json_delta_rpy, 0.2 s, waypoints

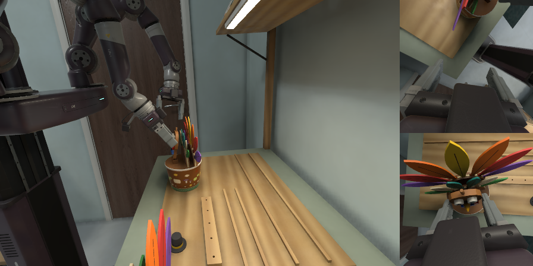R 387 18 198, 54 11 -83, 21 -98 1, 63. L 366 228 241, -12 -32 -94, -86 -43 25, 94. Base. Camera 474 -621 413, 2 96 -30, 100 -5 -6

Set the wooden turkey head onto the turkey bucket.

{"right": {"position": {"x": 0.3, "y": -0.4, "z": -1.5}, "rotation": {"roll": 0.1, "pitch": 0.0, "yaw": 0.0}, "grip": 0.56}, "left": {"position": {"x": -0.3, "y": -0.5, "z": 0.2}, "rotation": {"roll": 0.3, "pitch": 0.0, "yaw": 0.3}}, "base": {"forward": 0.0, "left": 0.2, "turn_left": 0.0}}
